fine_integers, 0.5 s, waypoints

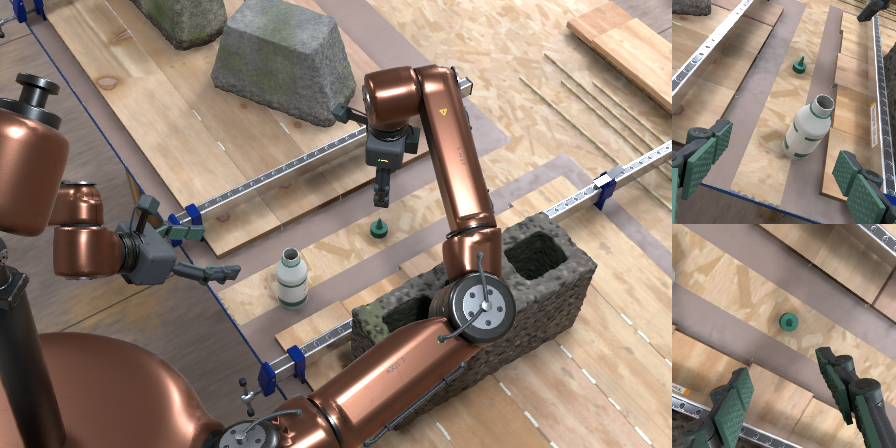R 701 -314 1021, 20 1 -98, 98 3 20, 62. L 506 -55 995, 59 -52 -62, -64 -76 3, 96. Camera -382 -435 2286, 60 12 -79, 20 -98 1
70116,-31426,102060,20820,21504,2253,6239,50610,-5539,99452,24159,-8596,11526,9568

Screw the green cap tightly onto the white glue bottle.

75897,-30632,89779,14708,27768,-4,6239,52305,-13539,91811,24144,-9070,11721,9569
